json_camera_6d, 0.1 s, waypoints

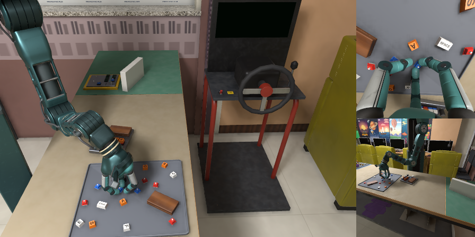R -179 221 844, -1 81 58, -93 -23 30, 15, tips 0 -16 151, 14 8 152, -13 7 151. Base. Camera 1495, 1 -81 -58
{"arm": {"position": [-0.179, 0.221, 0.844], "rotation": [-0.376, 0.536, -0.756, -0.927, -0.226, 0.301], "gripper": 0.015, "thumb": [0.000, -0.016, 0.151], "index": [0.014, 0.008, 0.152], "middle": [-0.013, 0.007, 0.151]}, "base": [0.000, 0.000, 0.000]}

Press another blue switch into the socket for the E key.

{"arm": {"position": [-0.179, 0.221, 0.844], "rotation": [-0.370, 0.539, -0.757, -0.929, -0.219, 0.297], "gripper": 0.016, "thumb": [0.000, -0.016, 0.152], "index": [0.016, 0.009, 0.153], "middle": [-0.016, 0.009, 0.153]}, "base": [0.001, 0.000, 0.000]}
